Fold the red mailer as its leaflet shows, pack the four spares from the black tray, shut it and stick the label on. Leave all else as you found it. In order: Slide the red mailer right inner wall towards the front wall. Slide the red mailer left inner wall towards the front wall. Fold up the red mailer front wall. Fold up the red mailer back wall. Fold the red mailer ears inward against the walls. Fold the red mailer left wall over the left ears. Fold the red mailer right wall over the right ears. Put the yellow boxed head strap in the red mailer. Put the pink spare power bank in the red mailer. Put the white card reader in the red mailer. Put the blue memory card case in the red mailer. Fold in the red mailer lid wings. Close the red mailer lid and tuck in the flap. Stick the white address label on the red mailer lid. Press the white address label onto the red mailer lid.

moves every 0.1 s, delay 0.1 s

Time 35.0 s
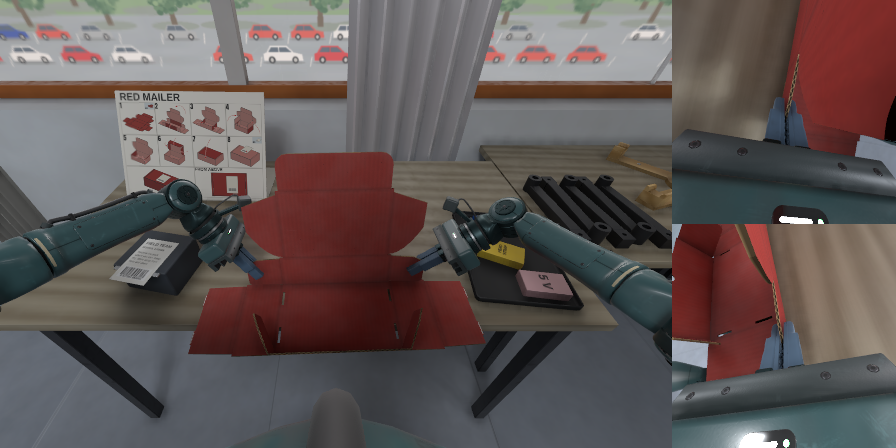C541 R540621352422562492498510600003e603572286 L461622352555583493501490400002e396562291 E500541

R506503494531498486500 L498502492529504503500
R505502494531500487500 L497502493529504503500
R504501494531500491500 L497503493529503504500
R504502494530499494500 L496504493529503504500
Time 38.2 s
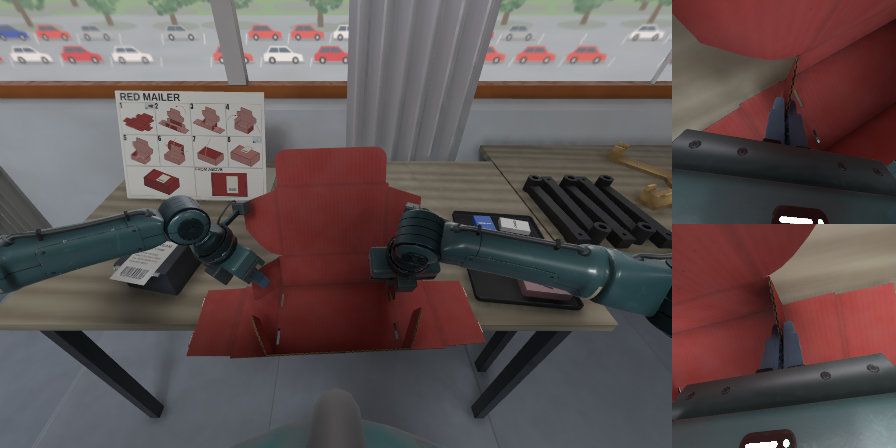C541 R529619343507592538600496494003e595565296 L465620344536591519579481442002e389555287 E500541

R482503506498545488500e430504520 L510499497504477505500
R487502504498531492500e451498512 L511499498504477505500
R499501498498500502500e502495502 L512500498503476507500
R509498494498472511500e547493492 L514500498502475508500
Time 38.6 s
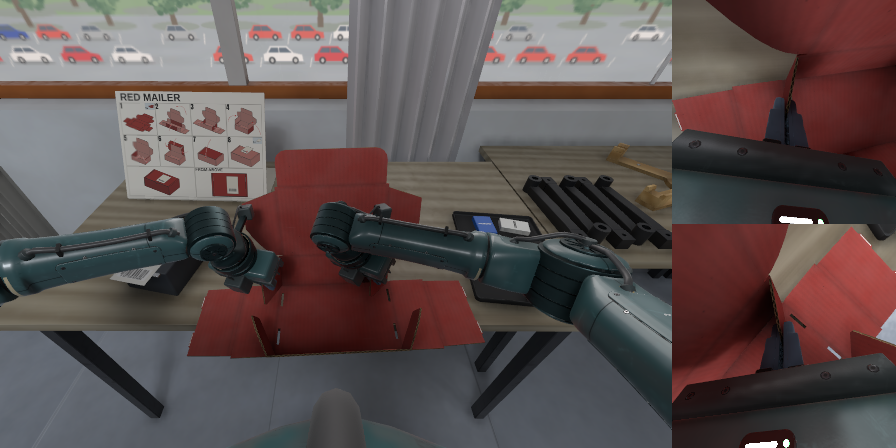C541 R523620346542587524577479440002e569567305 L469619343518593532596490473002e393556291 E500541

R515497493497461514500e565491484 L515500499501475508500
R514497496497460514500 L514501501501472509500
R515498498497459514500 L516502503501464512500e556504528
R516498500498459514500 L519503505501457515500e570503528
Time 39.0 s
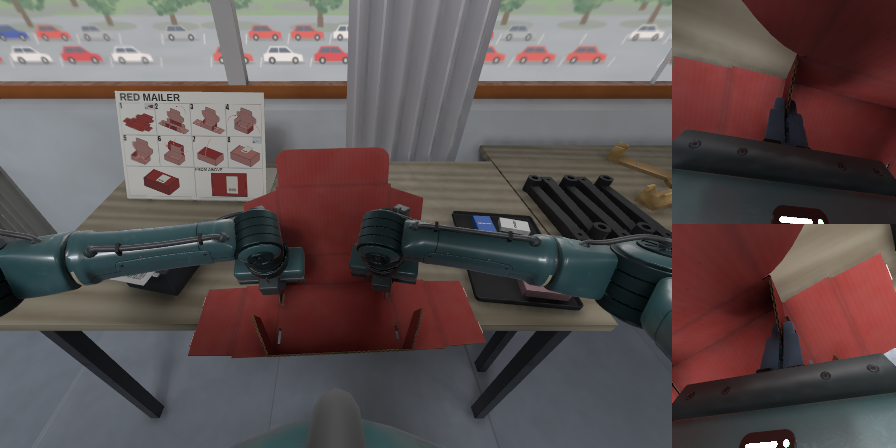C541 R529619343509593537599494490002e597562296 L474619343490594533598504518002e413559303 E500541

R516499503498460514500 L520503508501455517500e577506521
R513499504500466512500 L514504506502467513500e558507511
R506500501504481507500 L502503497506500503500e503502500
R500500498508494503500 L491502489509528494500
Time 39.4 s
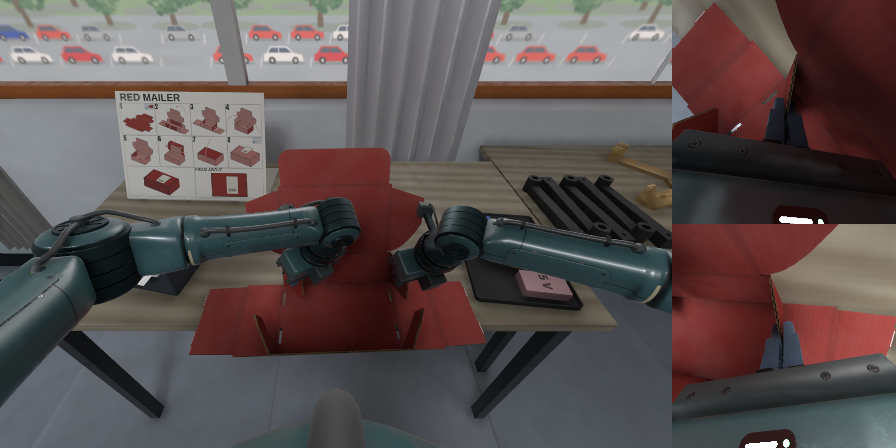C541 R535620344475592532591510540002e611559285 L480620346459589521573518565002e431561308 E500541

R497501495510499501500 L483503487510543491500
R499503495511500501500 L481506488511550492500
R499504495512501502500 L479507491511555494500
R500504495512501502500 L478507494511556496500
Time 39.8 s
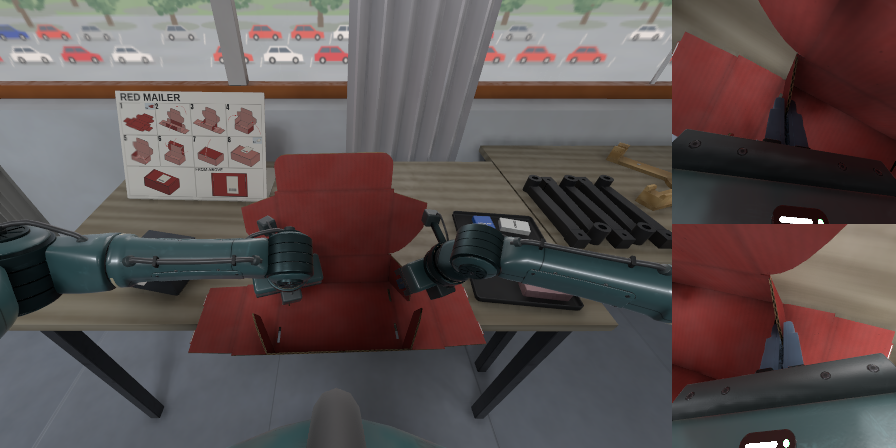C541 R535621342473585545590505544002e614562280 L474620341495586551600500510002e401558296 E500541

R499502497510501501500 L483505496508543498500
L492504497503520499500
hold
L500502499
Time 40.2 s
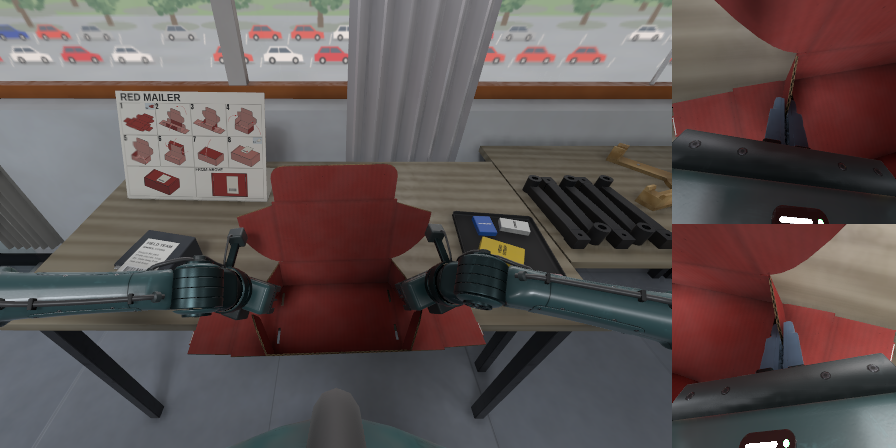C541 R535622341474580554590500543002e615564278 L468621340524579556593498462002e388555286 E500541

R500499500500500502520
hold
hold
hold
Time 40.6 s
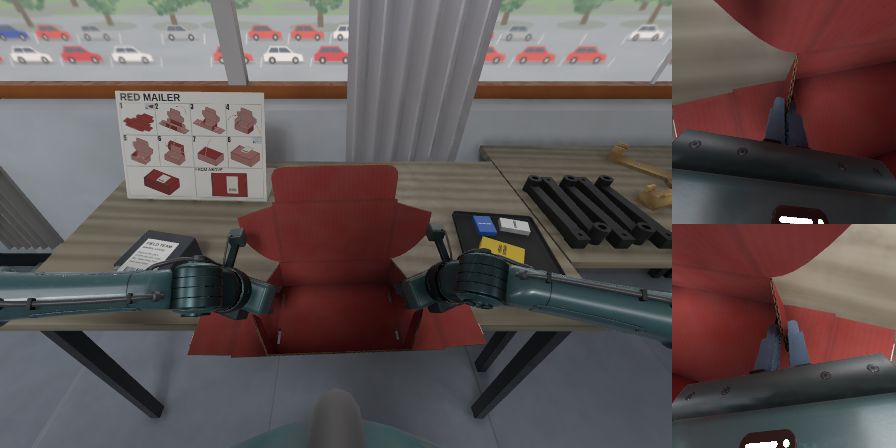C541 R535621341473580554590502543021e615564278 L468621340524580555592499462002e388555286 E500541

R500501500500500500540
R504490492497501501540
R510472480492504504540
R511467477482509510540
